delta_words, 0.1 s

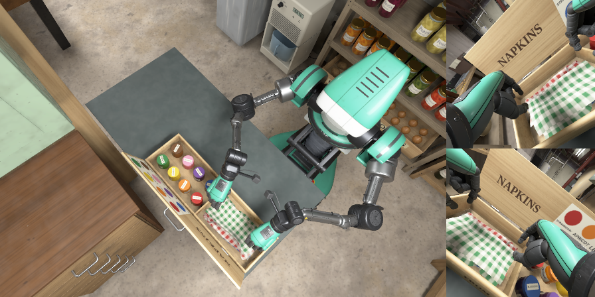R 43 1139 218, -1 97 -23, -57 -20 -79, 11, tips 15 29 124, 15 65 125, 6 43 74, -10 40 66, -22 39 59. L 164 1139 86, -15 98 -11, 79 19 58, 10, tips 15 -29 124, 15 -65 125, 6 -43 74, -10 -40 66, -22 -39 60. Base. Camera 1264, 4 93 37, 100 -5 0

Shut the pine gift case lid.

R right 0 close 1t500500500i500500500m500500499r500500500l501501500 L right 0 open 4t500504501i500494501m499500504r500500501l501499500 B500500500
